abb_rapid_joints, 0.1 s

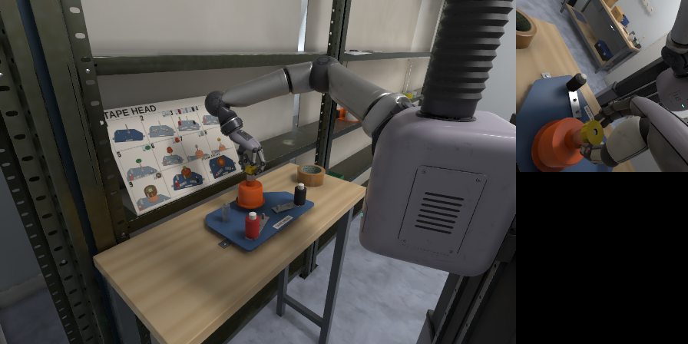R joints 119 44 46 82 -47 -104 -151, 434 -246 1046, 0 0 -100, -100 7 0, 36, tips 13 15 104, 20 63 106, 5 64 106, -8 34 55. Torso joints 845. Base. Camera 148 439 1370, 33 -85 -41, -93 -37 2
MoveAbsJ [118.7,44.4,46.1,82.4,-47.5,-104.0,-150.8], vmax, fine, tool0;
g_MoveTo 35.5;
Set_thumb [13.0,15.4,104.4];
Set_index [20.2,63.2,105.7];
Set_middle [4.9,63.7,105.7];
Set_ring [-8.3,34.2,55.2];
Set_torso [845.3];
Set_base [0.0,0.0,0.0];

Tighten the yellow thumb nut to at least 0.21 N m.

MoveAbsJ [118.7,44.5,46.1,82.2,-47.2,-104.0,-150.5], vmax, fine, tool0;
g_MoveTo 33.3;
Set_thumb [13.0,17.9,104.4];
Set_index [20.2,60.3,105.2];
Set_middle [4.9,60.7,105.2];
Set_ring [-8.3,34.2,55.3];
Set_base [0.0,-0.1,0.0];
